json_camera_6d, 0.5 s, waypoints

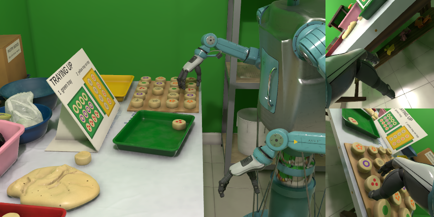R 130 -108 1821, 1 92 39, -88 19 -43, 64, tips 15 7 125, 21 86 125, 4 86 125. L 253 271 1286, 1 92 39, 100 -3 3, 96, tips 15 12 123, 21 -106 124, 4 -106 125. Base. Camera 1449, -1 -92 -39
{"right": {"position": [0.130, -0.108, 1.821], "rotation": [0.469, 0.338, -0.816, -0.883, 0.190, -0.429], "gripper": 0.064, "thumb": [0.015, 0.007, 0.125], "index": [0.021, 0.086, 0.125], "middle": [0.004, 0.086, 0.125]}, "left": {"position": [0.253, 0.271, 1.286], "rotation": [-0.039, -0.388, 0.921, 0.999, -0.027, 0.031], "gripper": 0.096, "thumb": [0.015, 0.012, 0.123], "index": [0.021, -0.106, 0.124], "middle": [0.004, -0.106, 0.125]}, "base": [0.000, 0.000, 0.000]}

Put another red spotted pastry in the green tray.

{"right": {"position": [0.130, -0.083, 1.829], "rotation": [0.469, 0.339, -0.815, -0.883, 0.190, -0.429], "gripper": 0.069, "thumb": [0.015, 0.005, 0.125], "index": [0.021, 0.089, 0.125], "middle": [0.004, 0.089, 0.125]}, "left": {"position": [0.253, 0.271, 1.286], "rotation": [-0.039, -0.388, 0.921, 0.999, -0.027, 0.031], "gripper": 0.096, "thumb": [0.015, 0.012, 0.123], "index": [0.021, -0.106, 0.124], "middle": [0.004, -0.106, 0.125]}, "base": [0.000, 0.000, 0.000]}
